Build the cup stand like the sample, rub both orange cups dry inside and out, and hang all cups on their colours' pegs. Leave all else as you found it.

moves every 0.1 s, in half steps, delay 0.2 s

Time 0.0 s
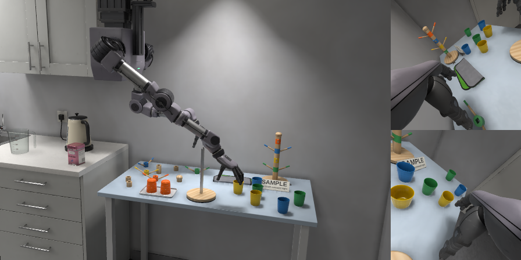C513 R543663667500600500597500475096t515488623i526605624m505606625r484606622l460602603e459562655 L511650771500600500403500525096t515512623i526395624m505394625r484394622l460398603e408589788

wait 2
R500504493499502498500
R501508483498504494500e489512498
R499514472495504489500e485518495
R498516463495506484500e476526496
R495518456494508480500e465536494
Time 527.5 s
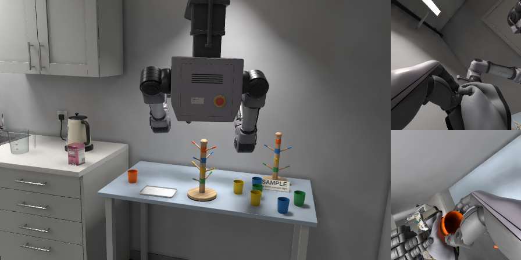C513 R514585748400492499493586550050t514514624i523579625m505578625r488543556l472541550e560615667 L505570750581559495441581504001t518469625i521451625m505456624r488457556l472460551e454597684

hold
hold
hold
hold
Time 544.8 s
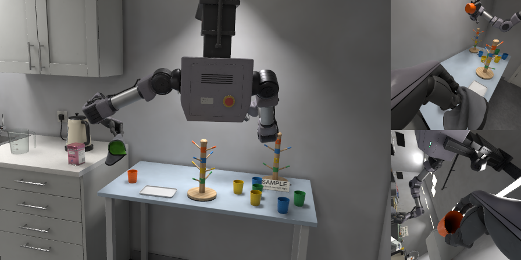C513 R539575748403512521477425438049t515513624i523578625m505578625r488543556l472541550e599604678 L403622711538583458428498431000t516467625i521450626m505455625r488457556l472460551e393575642

B501433459
B500430457
B500429456
B500428454
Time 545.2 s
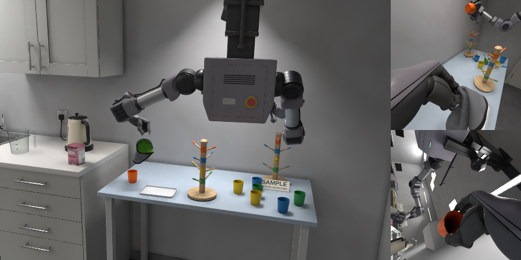C513 R581575746406512532470425441049t515513624i523578625m505578625r488543556l472541550e634604668 L442622724533582454421498439000t516467625i521450626m505455625r488457556l472460551e424575656

B501430456
B501433458
B501435459
L502502499 B500441463
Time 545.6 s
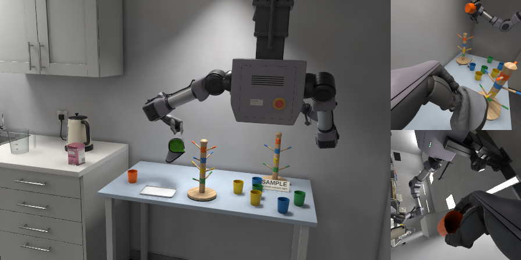C513 R627575736411512544462425446049t515513624i523578625m505578625r488543556l472541550e669604653 L486622733527582450413498450000t516467625i521450626m505456625r488457556l472460551e460575668

B500447467
B501456473
B501463477
B501473483
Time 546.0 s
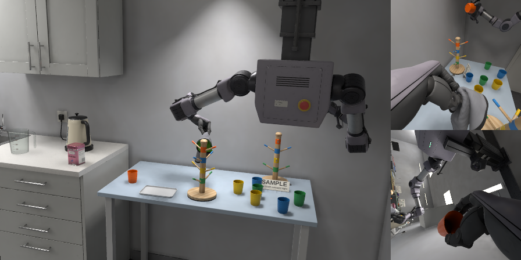C513 R663575724416513553457425450049t515513624i523578625m505578625r488543556l472541550e694604638 L522622736521582448409498459000t517467625i521450626m505456625r488457556l472460551e488575674

B501483489
Rt501529494
hold
hold
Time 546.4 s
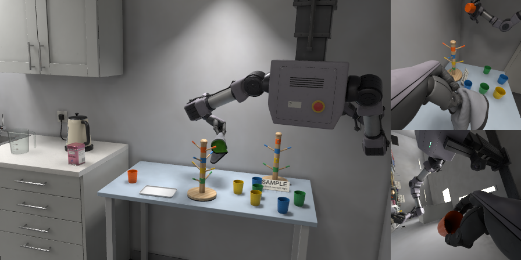C513 R678575718419513557455425452049t515513624i523578625m505578625r488543556l472541550e703604632 L538623736519582447407498464000t517467625i521450626m505456625r488457556l472460551e498575675

hold
hold
hold
hold
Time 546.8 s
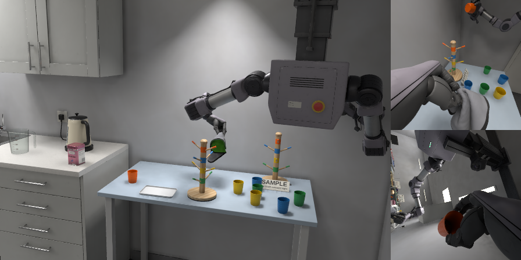C513 R677575719419512557455425452049t513514624i523578625m505578625r488543556l472541550e703604632 L537622736519583447407498463000t517467625i521450626m505456625r488457556l472460551e498575675

hold
L496514512510506501500
Rt504528494m500485496 L492532524522514500500
L491546534532520501500
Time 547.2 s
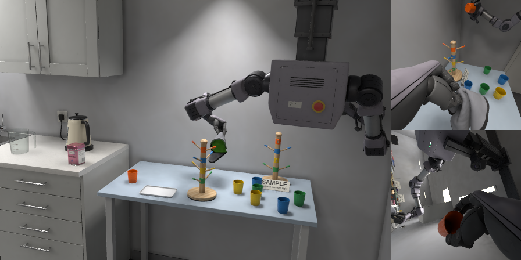C513 R677575718419512557455425452049t513514624i523578625m505578625r488543556l472541550e703604632 L537623736519583447407498464000t517467625i521450626m505456625r488457556l472460551e499576676

L491552537534524501500
L493558540540530503500
L497562543541532504500
L502564544539536505500
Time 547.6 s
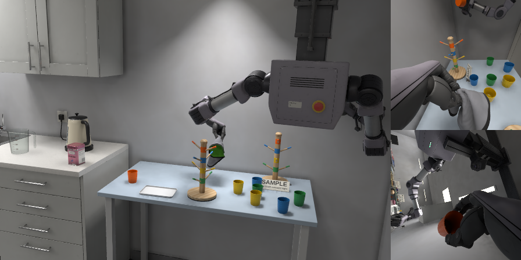C513 R677575718419512557455425452049t514513624i523578625m505578625r488543556l472541550e703604632 L535633744512593464403504478000t517467625i521450626m505456625r488457556l472460551e507584679

L508558538535536506500
L512550533532534505500
L509540525525528505500
L506526517517520504500
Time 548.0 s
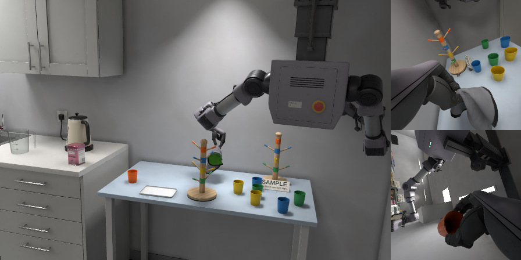C513 R677575719419512557455425452049t514513624i523578625m505578625r488543556l472541550e703604632 L535645753503599488400504504000t517467625i521450626m505456625r488457556l472460551e518590684

L507516510511514502500
L503508505
hold
L499500503501500502500
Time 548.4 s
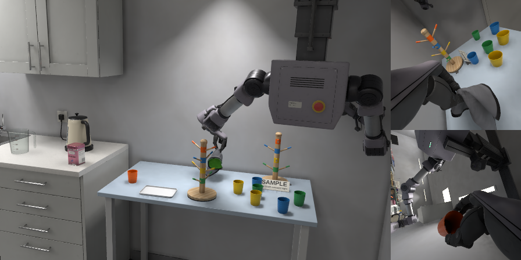C513 R677575719419512557455425452049t514513624i523578625m505578625r488543556l472541550e703604632 L537651757501600500402501518000t517467625i521450626m505456625r488457556l472460551e522592686

L498500501
hold
hold
hold
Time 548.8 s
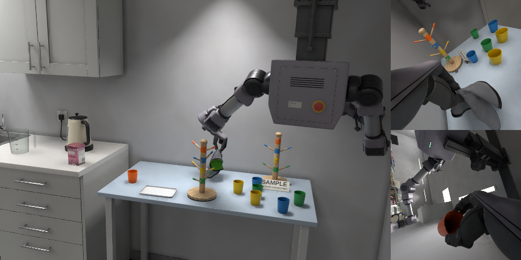C513 R677575718419512557455425452049t514513624i523578625m505578625r488543556l472541550e703604632 L537651757500600500402500518000t517467625i521450626m505456625r488457556l472460551e522592686

hold
hold
L497500499
hold
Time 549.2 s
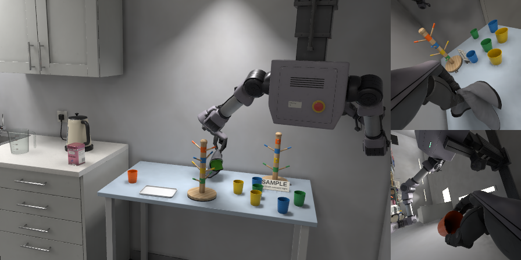C513 R677575718419512557455425452049t514513624i523578625m505578625r488543556l472541550e703604632 L537651757500600500402500518000t517467625i521450626m505456625r488457556l472460551e522592686

hold
hold
hold
L506516498
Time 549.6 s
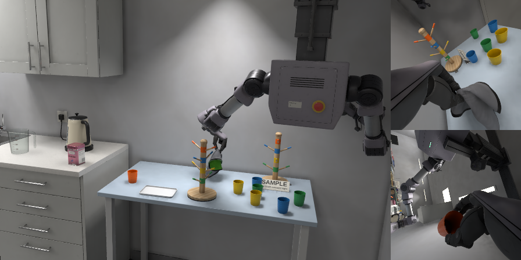C513 R677575718419512557455425452049t514513624i523578625m505578625r488543556l472541550e703604632 L536651757500600500402500518000t517467625i521450626m505456625r488457556l472460551e522592686

L513536498
L521552496
L527558497
L534560494
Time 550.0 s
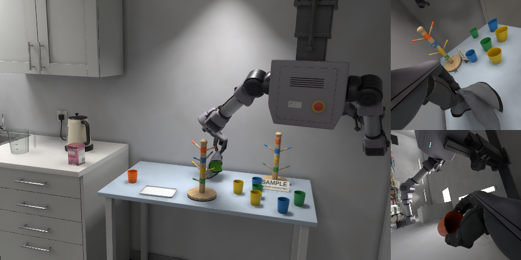C513 R677575718419512557455425452049t514513624i523578625m505578625r488543556l472541550e703604632 L538656757500600500402500518000t517467625i521450626m505456625r488457556l472460551e526594687

L541556493
L548552490
L551548491
L554546491
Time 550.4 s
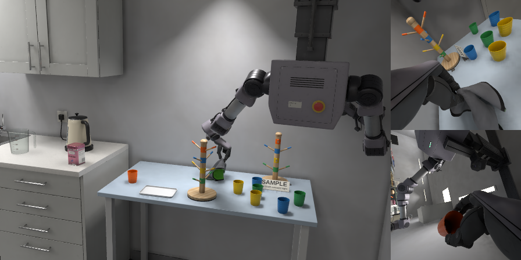C513 R677575718419512557455425452049t514513624i523578625m505578625r488543556l472541550e703604632 L545668756500600500402500518000t517467625i521450626m505456625r488457556l472460551e534598687

L554544491
L551542491
L548540490
L547540491
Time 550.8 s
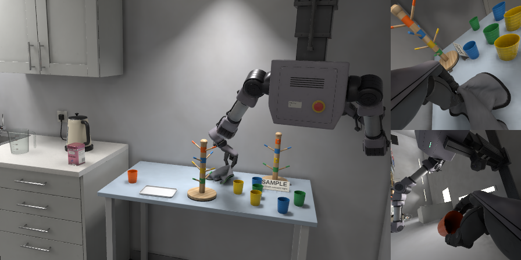C513 R677575718419512557455425452049t514513624i523578625m505578625r488543556l472541550e703604632 L556677754500600500402500518000t517467625i521450626m505456625r488457556l472460551e542602687

L547538491
L539536494
L527530497
L515520497
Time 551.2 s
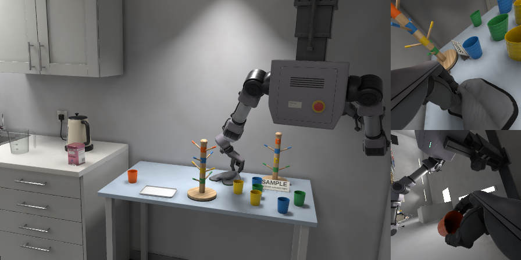C513 R677575718419512557455425452049t514513624i523578625m505578625r488543556l472541550e703604632 L566686752500600500402500518000t517467625i521450626m505456625r488457556l472460551e550603688

L506512498
L502506499
hold
hold
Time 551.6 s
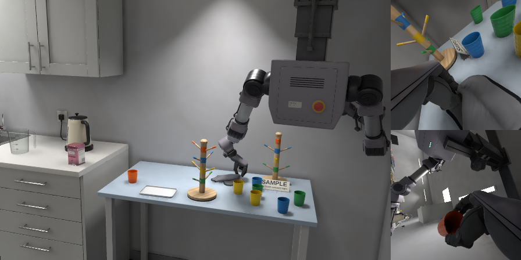C513 R677575718419512557455425452049t514513624i523578625m505578625r488543556l472541550e703604632 L569690751500600500402500518000t517467625i521450626m505456625r488457556l472460551e553602690

hold
Lt500481493i499510496m500503497r500500501l500500501
Lt499498499i501490502m500485502r500502504l500501504
Lt498518500i503470502m500468503r500503507l501503506
Lt498526500i503465500m500460502r500501506l500501505
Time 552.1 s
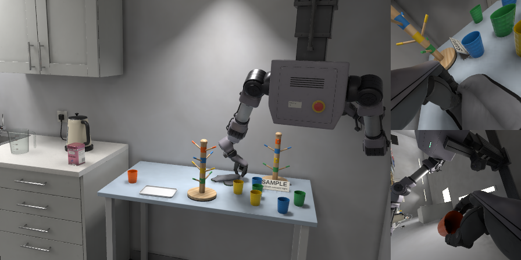C513 R677575718419512557455425452049t514513624i523578625m505578625r488543556l472541550e703604632 L569690751500600500402500518001t517467625i521447626m505453625r488458557l472460552e553602690

Lt499527500i503473498m500471499r500501506l500501505
Lt500514499m500485498r500500505
Li500497498
hold
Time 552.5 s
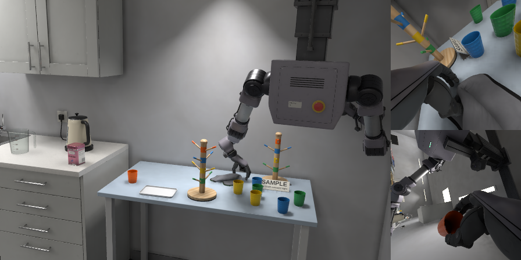C513 R677575718419512557455425452049t514513624i523578625m505578625r488543556l472541550e703604632 L569690751500600500402500518063t515492625i524414626m505415626r489460565l473462558e553602690

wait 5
L500498500
L503494501
L504486499
L506480498
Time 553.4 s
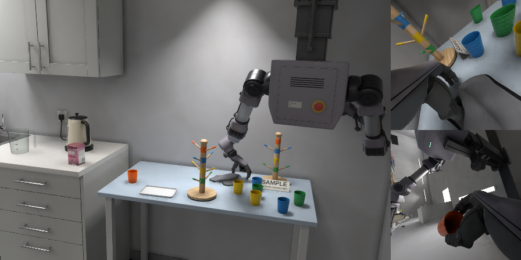C513 R677575718419512557455425452049t514513624i523578625m505578625r488543556l472541550e703604632 L569689751500600500402500518065t515493624i524414625m505413626r489460566l473462559e552603689

L506474498
L504470499
L500466500
L488458503
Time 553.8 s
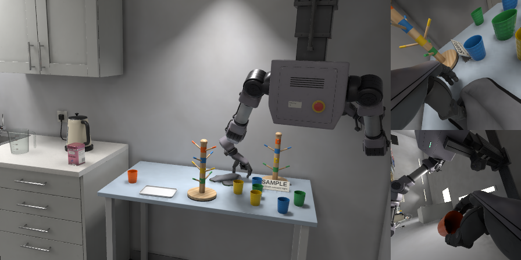C513 R677575718419512557455425452049t514513624i523578625m505578625r488543556l472541550e703604632 L570685751500600500402500518065t515493624i524414625m505413626r489460566l473462559e549606685

L472448504
L456438509
L446432509
L443430511
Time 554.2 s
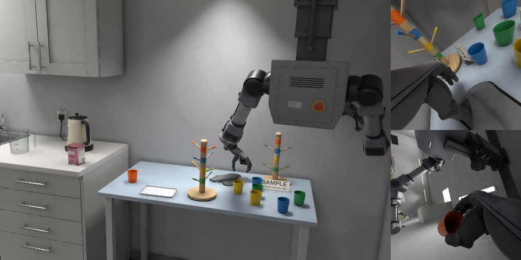C513 R677575718419512557455425452049t514513624i523578625m505578625r488543556l472541550e703604632 L567675752500600500402499518065t515493624i524414625m505413626r489460566l473462559e542606682

L444434510
L453446509
L468462506
L483478504
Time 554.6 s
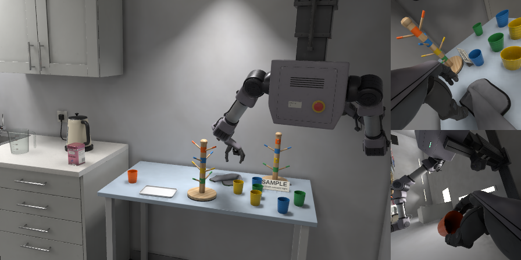C513 R677575718419512557455425452049t514513624i523578625m505578625r488543556l472541550e703604632 L555661754500600500402500518065t515493624i524414625m505413626r489460566l473462559e531601682

hold
L498498501
hold
hold
